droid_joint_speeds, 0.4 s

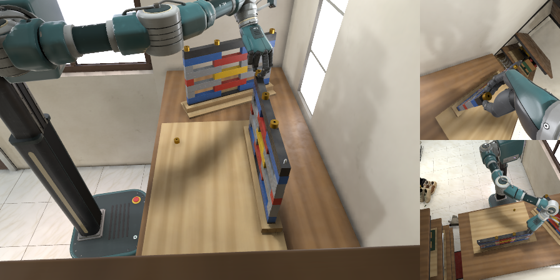R joints 92 3 -93 48 59 -106 113, 693 -58 300, 0 -1 -100, 28 -96 1, 19, tips 15 29 124, 24 63 125, 6 64 125, -10 42 57, -22 42 51. Torso joints 767. Base. Camera 417 -797 743, 11 71 -70, 99 -17 -2

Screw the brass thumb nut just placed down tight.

[0.02, 0.31, 0.01, 0.55, -0.08, 0.29, -0.38, 0.79, 0.000, 0.000, 0.000, 0.000, 0.000, 0.000, 0.000, 0.000, 0.000, 0.000, 0.000, 0.000, 0.000, 0.000, 0.000, 0.000, 0.000, 0.000, 0.000]
